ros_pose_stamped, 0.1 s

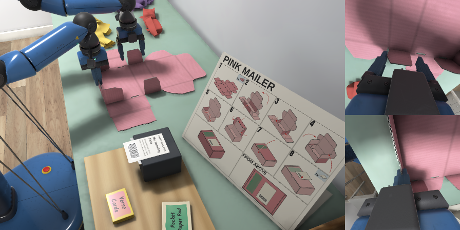R 429 -33 60, 1 0 -100, 100 3 2, 3. L 598 121 50, 1 0 -100, -100 -4 -1, 80. Base. Camera 380 -968 713, 25 69 -68, 94 -35 0
right_pose: {position: {x: 0.4290, y: -0.0327, z: 0.0600}, orientation: {x: 0.695, y: 0.719, z: 0.007, w: 0.004}}
right_gripper: {position: 0.0025}
left_pose: {position: {x: 0.5983, y: 0.1205, z: 0.0496}, orientation: {x: -0.722, y: 0.692, z: -0.004, w: 0.005}}
left_gripper: {position: 0.0802}
base: {forward: 0.0000, left: 0.0000, turn_left: 0.000}

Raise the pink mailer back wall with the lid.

right_pose: {position: {x: 0.4270, y: -0.0338, z: 0.0538}, orientation: {x: 0.699, y: 0.715, z: 0.000, w: 0.000}}
right_gripper: {position: 0.0005}
left_pose: {position: {x: 0.5906, y: 0.1197, z: 0.0539}, orientation: {x: -0.722, y: 0.692, z: -0.002, w: 0.004}}
left_gripper: {position: 0.0796}
